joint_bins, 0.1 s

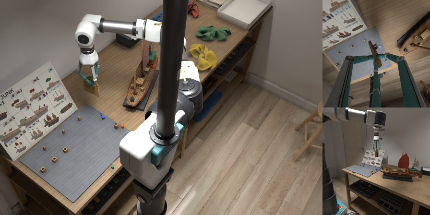R joints 79 52 -80 84 -97 91 -4, 568 -275 275, 1 0 -100, -81 -58 0, 0, tips 0 -6 198, 7 3 199, -4 1 199. Torso joints 522. Base. Camera -368 540 1524, 36 -54 -76, -80 -59 5

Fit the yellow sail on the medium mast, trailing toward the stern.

130 134 129 129 131 131 102 0 128 128 128 128 128 128 128 129 129 128 128 128 128
